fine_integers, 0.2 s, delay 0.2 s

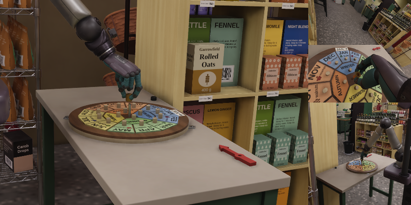R 520 24 93, 13 9 -99, 70 -72 3, 12, tips 14 30 125, 24 57 126, 6 57 125, -10 43 56, -22 42 51. Base. Camera 14 -1238 437, 41 87 -26, 91 -41 5
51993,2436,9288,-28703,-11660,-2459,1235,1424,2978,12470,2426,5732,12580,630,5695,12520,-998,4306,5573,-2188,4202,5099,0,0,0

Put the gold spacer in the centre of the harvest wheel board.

52154,1988,8728,-28515,-11565,-2563,0,1623,4201,12142,2236,4883,12272,570,5344,12360,-1028,4249,5576,-2130,4130,5121,0,-3,0
